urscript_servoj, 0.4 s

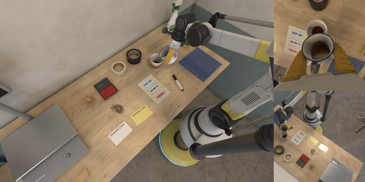R joints 12 2 113 5 84 137, 487 -70 150, 12 7 -99, 51 -86 0, 79. Torso joints 70. Camera 168 476 842, 34 -30 -89, -66 -75 0
servoj([0.2049, 0.0415, 1.9678, 0.0939, 1.4667, 2.3997])
rq_move(74)
set_torso([0.070])

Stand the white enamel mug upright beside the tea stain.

servoj([0.2441, -0.1020, 1.9922, 0.2859, 1.2986, 2.3007])
rq_move(97)
